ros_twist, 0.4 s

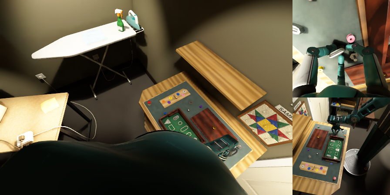R 326 -299 34, 6 2 -100, 100 7 6, 30, tips 0 -23 152, 20 12 152, -20 11 152. Base. Camera 91 29 917, 47 22 -86, 43 -90 0

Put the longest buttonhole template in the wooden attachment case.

twist: {linear: {x: 0.000, y: 0.000, z: -0.006}, angular: {x: 0.00, y: 0.00, z: 0.00}}
gripper: {position: 0.029}
thumb: {thumb_x: 0.000, thumb_y: -0.004, thumb_z: 0.004}
index: {index_x: 0.006, index_y: 0.003, index_z: 0.006}
middle: {middle_x: -0.006, middle_y: 0.003, middle_z: 0.005}
cmd_vel: {linear: {x: 0.000, y: 0.000}, angular: {z: 0.000}}
